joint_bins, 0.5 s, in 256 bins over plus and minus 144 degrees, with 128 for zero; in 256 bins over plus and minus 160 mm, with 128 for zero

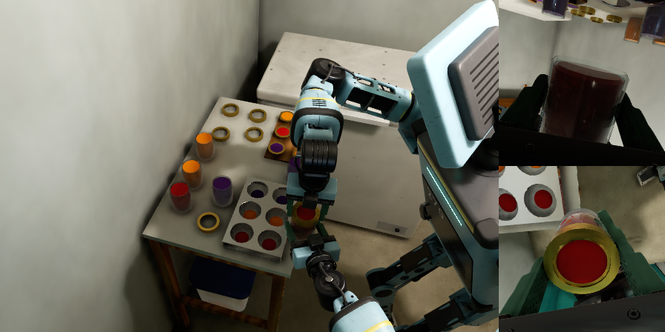R joints 130 21 -90 98 105 -93 5, 462 -52 254, 1 0 -100, -96 29 -1, 70. L joints 109 36 -103 109 2 12 77, 463 -58 195, 7 -98 -19, 100 7 0, 67. Torso joints 430. Base. Camera 686 484 1054, -10 -66 -74, -99 14 1

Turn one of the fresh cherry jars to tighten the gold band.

131 128 124 128 130 131 175 134 128 128 128 128 128 128 128 146 129 128 128 128
